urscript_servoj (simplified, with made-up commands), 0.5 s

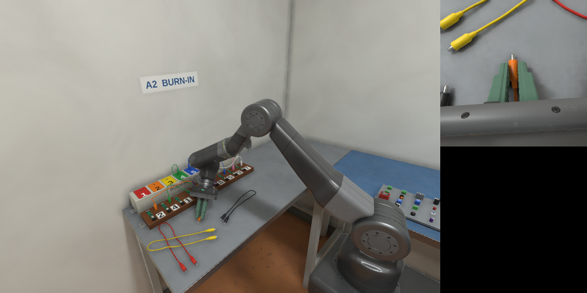R joints -15 58 61 40 77 60, 588 236 816, -33 56 -76, 86 51 0, 11. Torso joints 390. Base. Camera 4 563 1406, 72 -57 -39, -64 -76 -7
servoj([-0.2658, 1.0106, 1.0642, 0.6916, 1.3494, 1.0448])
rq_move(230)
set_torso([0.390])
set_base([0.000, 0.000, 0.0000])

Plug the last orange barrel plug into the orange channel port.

servoj([-0.3280, 0.8189, 1.0539, 0.5069, 1.3012, 1.0808])
rq_move(254)
set_base([0.000, 0.000, 0.0001])
